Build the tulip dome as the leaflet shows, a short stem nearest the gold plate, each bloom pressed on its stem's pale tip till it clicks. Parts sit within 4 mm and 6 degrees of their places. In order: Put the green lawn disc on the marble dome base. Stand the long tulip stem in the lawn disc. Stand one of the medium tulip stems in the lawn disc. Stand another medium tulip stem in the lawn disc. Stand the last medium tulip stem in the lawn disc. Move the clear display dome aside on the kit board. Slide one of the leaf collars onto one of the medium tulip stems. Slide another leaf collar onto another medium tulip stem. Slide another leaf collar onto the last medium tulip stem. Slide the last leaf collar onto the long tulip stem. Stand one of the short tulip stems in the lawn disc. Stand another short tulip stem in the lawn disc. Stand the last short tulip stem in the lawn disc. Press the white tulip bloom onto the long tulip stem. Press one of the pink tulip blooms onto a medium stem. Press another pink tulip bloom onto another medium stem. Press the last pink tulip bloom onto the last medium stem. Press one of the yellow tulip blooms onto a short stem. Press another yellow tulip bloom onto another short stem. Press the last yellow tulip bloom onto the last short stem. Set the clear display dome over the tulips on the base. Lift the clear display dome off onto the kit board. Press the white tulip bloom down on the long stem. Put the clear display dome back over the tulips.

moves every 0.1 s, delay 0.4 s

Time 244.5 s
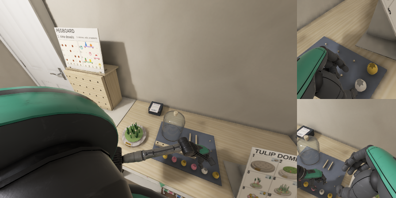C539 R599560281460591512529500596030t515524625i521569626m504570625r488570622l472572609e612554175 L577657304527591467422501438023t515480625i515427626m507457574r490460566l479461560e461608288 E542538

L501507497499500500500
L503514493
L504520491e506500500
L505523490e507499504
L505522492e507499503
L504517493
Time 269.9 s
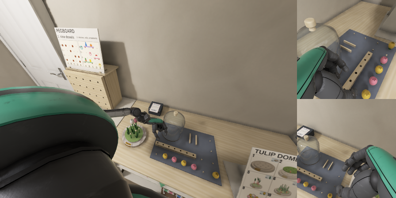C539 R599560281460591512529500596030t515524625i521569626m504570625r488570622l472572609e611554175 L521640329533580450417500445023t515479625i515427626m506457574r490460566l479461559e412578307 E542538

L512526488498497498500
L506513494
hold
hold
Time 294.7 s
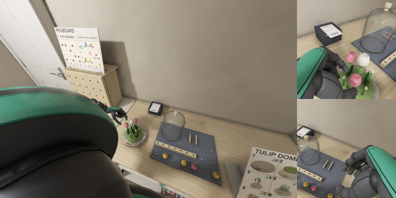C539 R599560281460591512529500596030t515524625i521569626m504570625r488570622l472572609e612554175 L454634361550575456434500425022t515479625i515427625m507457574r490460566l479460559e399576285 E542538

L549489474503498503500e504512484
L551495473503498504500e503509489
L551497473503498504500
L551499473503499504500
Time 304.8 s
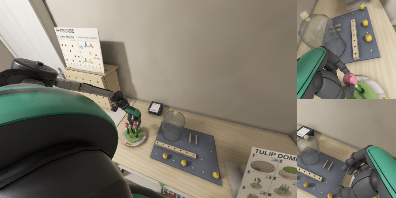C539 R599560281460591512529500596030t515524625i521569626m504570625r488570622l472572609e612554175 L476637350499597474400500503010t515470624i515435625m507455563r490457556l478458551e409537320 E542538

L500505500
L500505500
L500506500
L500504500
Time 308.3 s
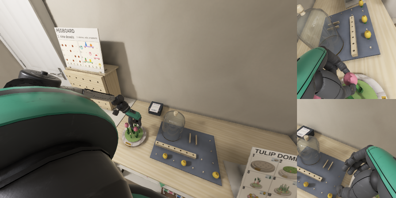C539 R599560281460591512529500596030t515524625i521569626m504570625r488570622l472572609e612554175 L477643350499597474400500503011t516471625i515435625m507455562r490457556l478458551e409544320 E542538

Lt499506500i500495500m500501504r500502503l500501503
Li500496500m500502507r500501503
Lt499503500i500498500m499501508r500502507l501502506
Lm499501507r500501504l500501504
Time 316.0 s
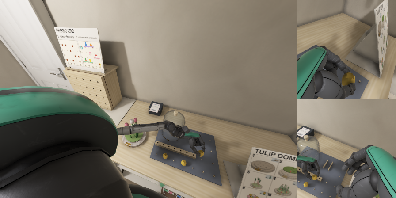C539 R599560281460591512529500596030t515524625i521569626m504570625r488570622l472572609e611554175 L564635312539565434414500449010t515470624i516435625m506455562r490457556l478458551e442594312 E542538

L449493533500499500500
L449496533499498500500
L449498533
L449499533
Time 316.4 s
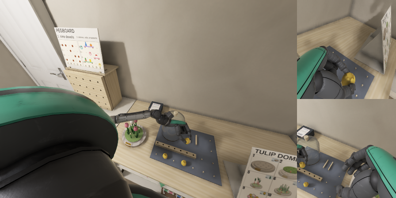C539 R599560281460591512529500596030t515524625i521569626m504570625r488570622l472572609e611554175 L545626324540565435415500447010t515470624i516435625m506455562r490457556l478458551e426584314 E542538

L449500533500499500500e479482494
L449500532e482483494
L448500532500499500500e486487494
L448500533500499500500e489491494
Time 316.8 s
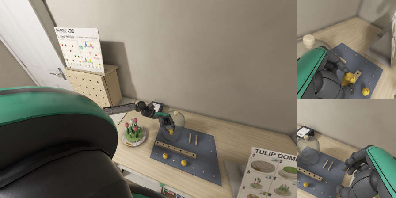C539 R599560281460591512529500596030t515524625i521569626m504570625r488570622l472572609e612554175 L525625337542564436416499445010t515470624i516435625m506455562r490457556l478458551e415575312 E542538

L449500532499498500500e492494495
L449500532e495496497
L449500532500499500500e499497501
L448502533500499500500
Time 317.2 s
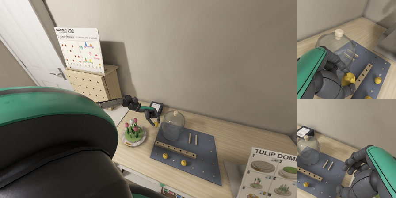C539 R599560281460591512529500596030t515524625i521569626m504570625r488570622l472572609e611554175 L504625350543565437418500443010t515470624i516435625m506455562r490457556l478458551e409570309 E542538

L449505532500498500500
L451511531
L455521527500498501500
L465532521499498501500
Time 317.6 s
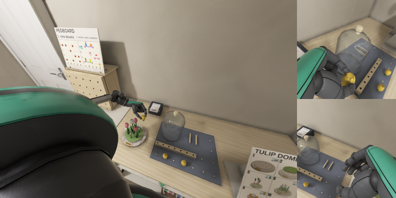C539 R599560281460591512529500596030t515524625i521569626m504570625r488570622l472572609e612554175 L484625363545564438419500441010t515470624i516435625m506455562r490457556l478458551e408569309 E542538

L480543512499498501500
L492545504t502489497
L499538500
L501525499500500501500
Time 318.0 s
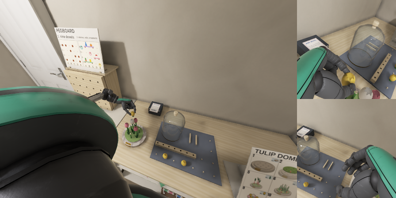C539 R599560281460591512529500596030t515524625i521569626m504570625r488570622l472572609e612554175 L466632374547564440421500439010t515470624i516435625m506455562r490457556l478458551e414573313 E542538

L501512499
hold
hold
hold
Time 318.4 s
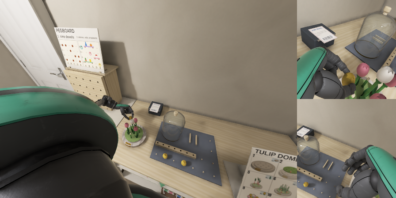C539 R599560281460591512529500596030t515524625i521569626m504570625r488570622l472572609e611554175 L464647375548564440421500438010t516470624i516435625m506455562r490457556l478458551e426580318 E542538

hold
L500500498
L500500496
L500500494
L500500494
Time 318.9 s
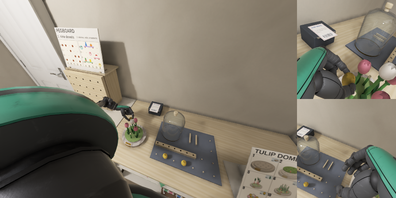C539 R599560281460591512529500596030t515524625i521569626m504570625r488570622l472572609e612554175 L464648375547564440421500438010t516470624i516435625m506455562r490457556l478458551e427580318 E542538

L499500494
L499500494
L500500495
L500500494
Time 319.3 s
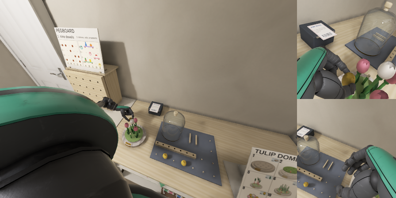C539 R599560281460591512529500596030t515524625i521569626m504570625r488570622l472572609e611554175 L464648373547564440421500438010t516470624i516435625m506455562r490457556l478458551e424580315 E542538

L499499494
L499500494
L499501495
L500503496
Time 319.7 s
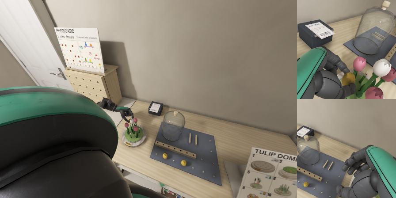C539 R599560281460591512529500596030t515524625i521569626m504570625r488570622l472572609e612554175 L464648371547564440421500438010t516470624i516435625m506455562r490457556l478458551e421580313 E542538

L500504498
L500505499
L500505500
L500505500
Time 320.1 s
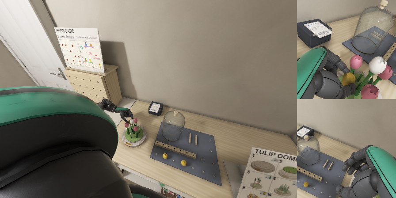C539 R599560281460591512529500596030t515524625i521569626m504570625r488570622l472572609e612554175 L464648369547564440421500438010t516470624i516435625m506455562r490457556l478458551e419580311 E542538

hold
hold
hold
L499503500t501486496i502514496m500500501l500500501
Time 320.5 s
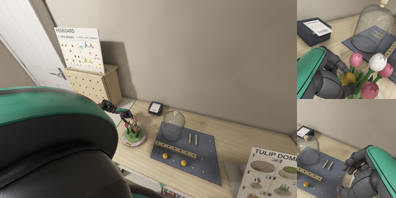C539 R599560281460591512529500596030t515524625i521569626m504570625r488570622l472572609e611554175 L464650368547564440422500438010t516470624i516435625m506455562r490457556l478458551e421581312 E542538

L499507499t502476491i503523491r500500501
L499509499t503470487i505530487
L498511499
L497513499t501470487r500500499
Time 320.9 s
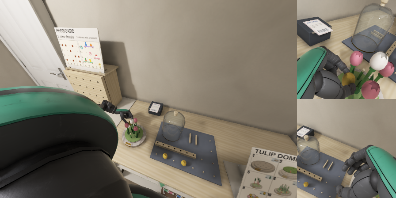C539 R599560281460591512529500596030t515524625i521569626m504570625r488570622l472572609e612554175 L463651368547564440421500438010t516470624i516435625m506455563r490457556l478458551e421582312 E542538

L497515498l500500499
Lt499470487m500500499
hold
hold
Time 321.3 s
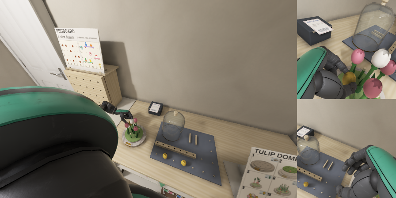C539 R599560281460591512529500596030t515524625i521569626m504570625r488570622l472572609e611554176 L463653370548564440422501438008t520468624i515435625m506455563r490457557l478458552e424583315 E542538

L499507497t497473489i504527489
L501501497t497478492i503522492
L501500498t496482494i501518494e489496496
Lt497484495i499516495
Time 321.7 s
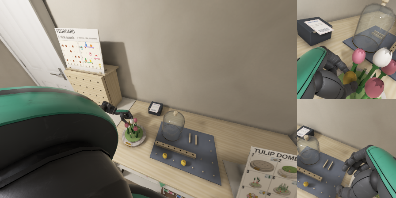C538 R599560281460591512529500596030t515524625i521569626m504570625r488570622l472572609e611554176 L463653370549564440422502438008t521468624i516435625m506455562r490457556l478458551e426583316 E542538

Lt499486496i501514496
Lt499487496i501512497
Lt500487496i501511497
L500503498t500488497i501510498
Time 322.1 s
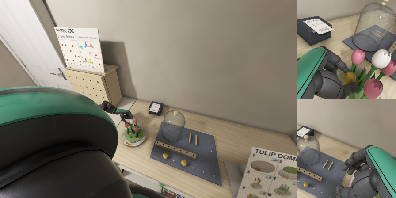C539 R599560281460591512529500596030t515524625i521569626m504570625r488570622l472572609e612554175 L464652369548564440421500438009t518469624i516435625m506455562r490457556l478458551e423582313 E542538

L501503497t500489497
hold
Lt500490497
Li501510497
